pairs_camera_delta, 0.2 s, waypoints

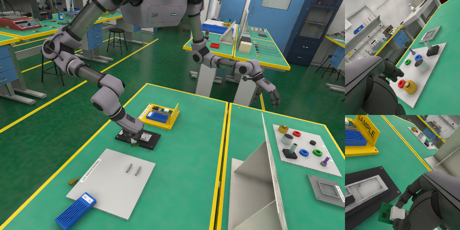R -167 103 851, -12 83 55, 99 3 17, 7, tips 14 31 124, 22 62 126, 5 45 63, -12 42 56, -28 40 51. L 523 -66 1126, 11 89 44, -65 -27 71, 96, tips 15 12 123, 26 -105 124, 5 -106 125, -16 -106 122, -40 -102 103. Base. Camera 641, 11 -82 -56

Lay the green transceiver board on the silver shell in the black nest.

R: position x=+14 y=-15 z=+26 rotation rx=+3.3 ry=-16.7 rz=-11.4 grip=-7 thumb thumb_x=+3 thumb_y=+13 thumb_z=-4 index index_x=-1 index_y=-13 index_z=-4 middle middle_x=+0 middle_y=+0 middle_z=+0 ring ring_x=+0 ring_y=+0 ring_z=+0 little little_x=+0 little_y=+0 little_z=+0 | L: position x=+1 y=+0 z=+0 | base forward=+0 left=+0 turn_left=+0.0
